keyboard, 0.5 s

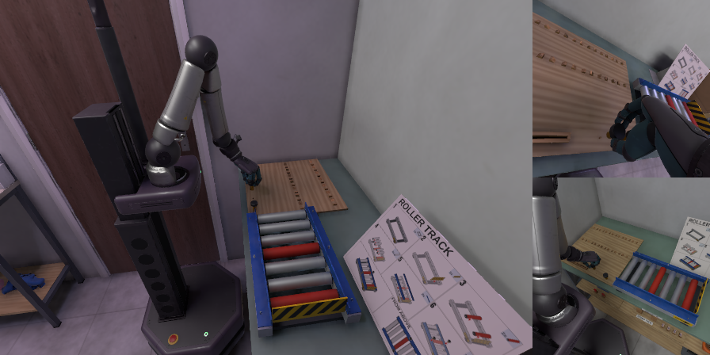R -86 637 943, 0 100 0, 95 0 -32, 24, tips 15 25 124, 23 65 125, 6 64 125, -10 40 60, -21 40 54. Base. Camera 745, -2 55 84, 100 3 0

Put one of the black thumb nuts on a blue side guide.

> r2 x15 ring 0 1 -2 little 0 1 -1
